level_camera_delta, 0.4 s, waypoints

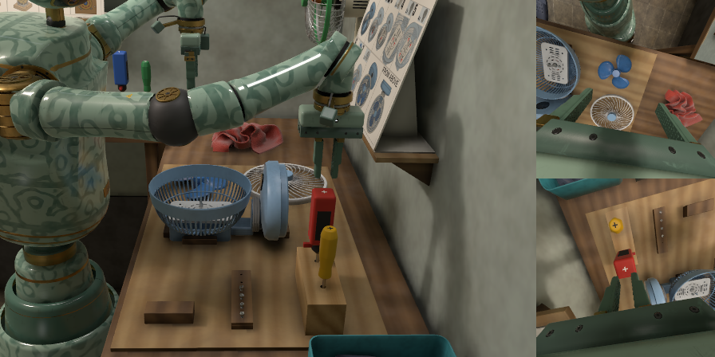R 124 424 939, 0 100 -1, -100 0 -5, 20. L -183 391 1421, 0 100 0, -6 0 100, 110. Base. Camera 700, 2 43 90, 100 -4 0

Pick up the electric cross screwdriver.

R501591494500500500547 L500500500 B500500500
